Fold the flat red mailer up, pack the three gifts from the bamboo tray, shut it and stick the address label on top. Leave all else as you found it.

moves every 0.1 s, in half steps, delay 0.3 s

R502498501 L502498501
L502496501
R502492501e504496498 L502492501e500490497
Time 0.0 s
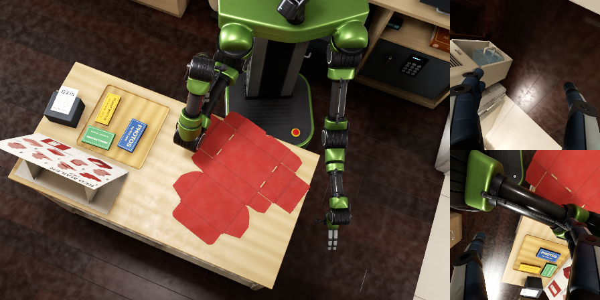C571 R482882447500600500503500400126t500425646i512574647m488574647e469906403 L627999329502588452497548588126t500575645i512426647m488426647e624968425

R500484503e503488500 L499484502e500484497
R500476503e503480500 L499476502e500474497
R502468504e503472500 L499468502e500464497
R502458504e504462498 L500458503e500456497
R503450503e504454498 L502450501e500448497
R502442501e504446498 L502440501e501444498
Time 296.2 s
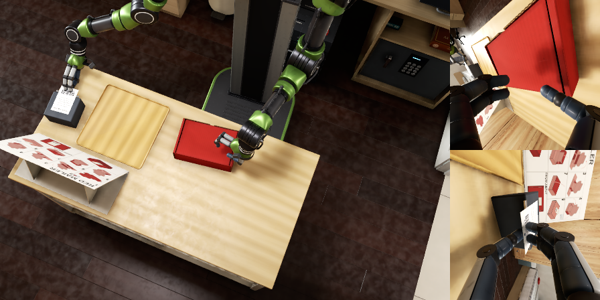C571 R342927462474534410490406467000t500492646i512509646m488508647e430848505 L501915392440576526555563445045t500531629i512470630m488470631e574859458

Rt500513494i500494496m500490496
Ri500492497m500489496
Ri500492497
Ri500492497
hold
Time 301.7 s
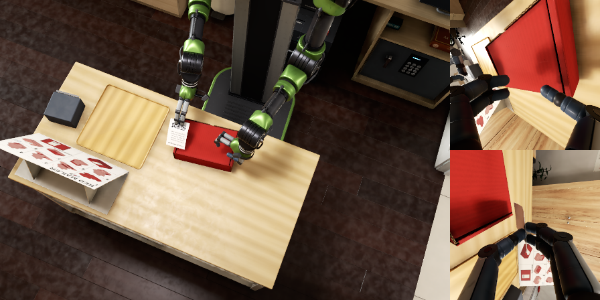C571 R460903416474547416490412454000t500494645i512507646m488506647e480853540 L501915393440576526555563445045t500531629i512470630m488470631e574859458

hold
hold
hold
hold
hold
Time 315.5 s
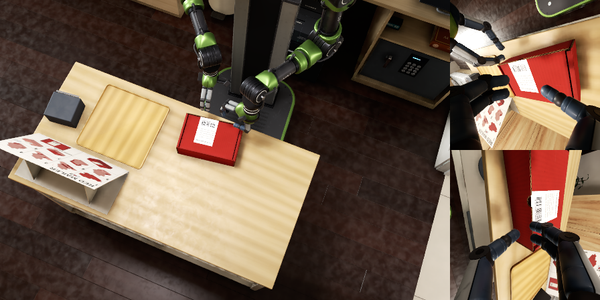C571 R481920441487572431486430430016t500483645i512516647m488516647e463849546 L506907420445582512561550438045t500532629i512470630m488470631e593859478

R409432498
R449464502
hold
R493496502
hold
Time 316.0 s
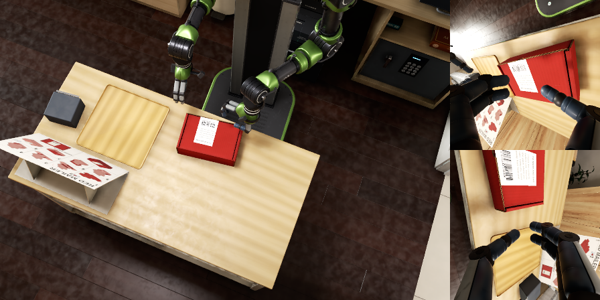C571 R458903441488576436485435425016t500483645i512516647m488516647e490850545 L507907419444582512561550439045t500532629i512470630m488470631e593859478

hold
L462512490503500500500
L421524480506500499500
L385534471508500499500
L370538466510500498500
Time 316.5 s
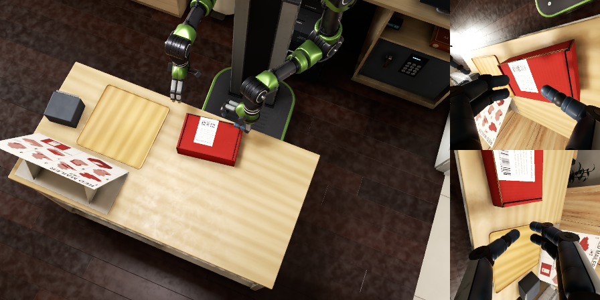C571 R456902441488576437485436425016t500483645i512516647m488516647e492850543 L507907420445582512561550438045t500532629i512470630m488470631e593859478

L367538467510502498500
L374538467510502498500
L410546478
L449552487
L481552498
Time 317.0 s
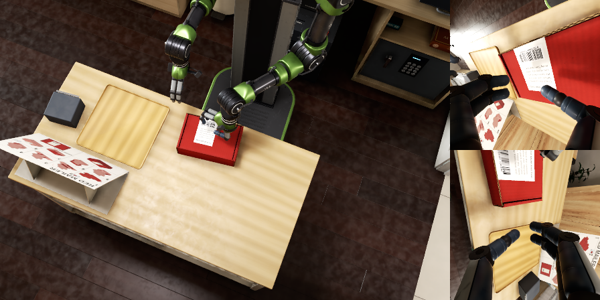C571 R456902441487577437485436425016t500483645i512516647m488516647e492850543 L485914414446582517561553441045t500532629i512470630m488470631e577860466

L497544500
L502528501
L503512503
L503492503
L502472504t500503502
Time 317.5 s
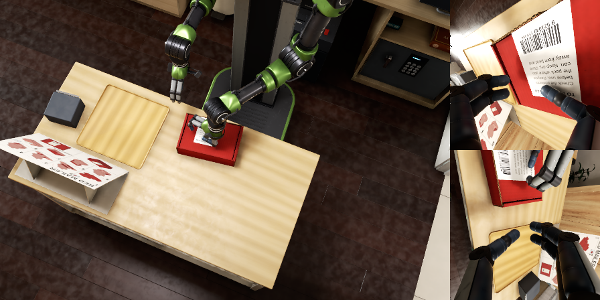C571 R456902441487576437485436425016t500483645i512516647m488516647e492850543 L475923412446582519561554442044t500531629i512470630m488470631e566858459

L504458511t500503502
L507454523
L511470543
L516488557t500499500
L514514550
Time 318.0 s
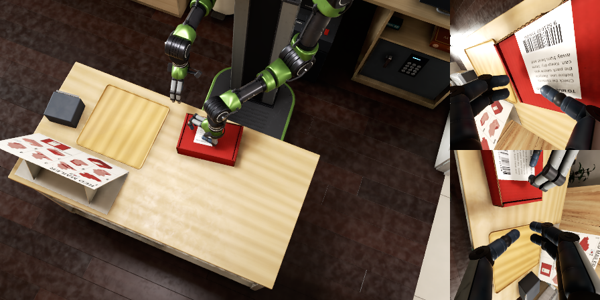C571 R456902441488577437485436425016t500483645i512516647m488516647e492850543 L476920412446582519561554442045t500532630i512470630m488470631e567859459

L509534530
L504544514
L502542504
L502530501
L502512501
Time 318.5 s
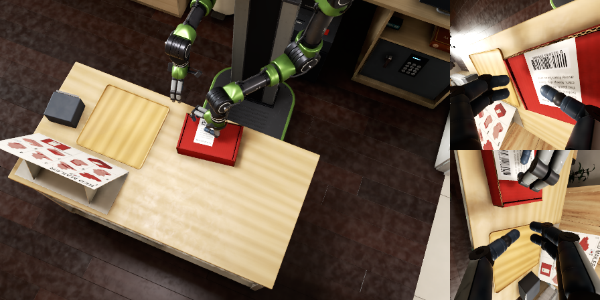C571 R456902441487576437485436425016t500483645i512516647m488516647e492850543 L478920420446582519561554442044t500531630i512470630m488470631e571860463

L502490501t500503501
L502470504t500505502
L501456511t500505502
L505454522t500502501
L510468539t500499500
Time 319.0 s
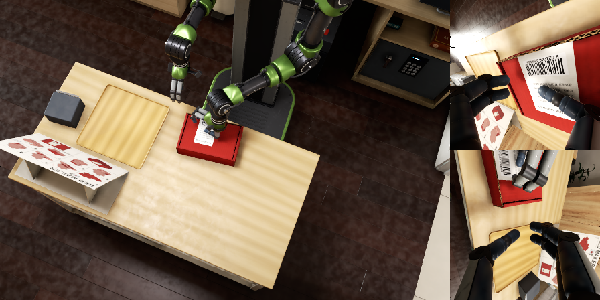C571 R456902441487576437485436425016t500483645i512516647m488516647e492850543 L478924420446582519561554442041t500528628i512470630m488470631e571859463

L515488551
L513514544
L507534529
L503546513
L502546504
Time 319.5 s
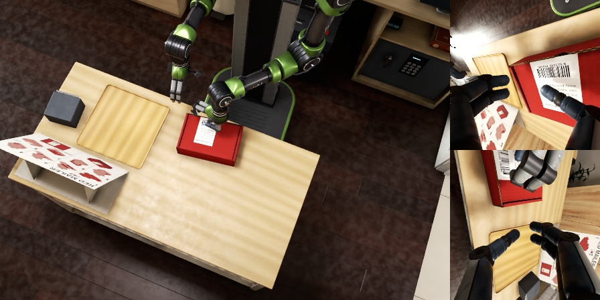C571 R456902441487576437485436425016t500483645i512516647m488516647e492850543 L479917426446582519561554442045t500532630i512470630m488470631e574860465

L502532501
hold
Lt500503501
Lt500505502
Lt500506503
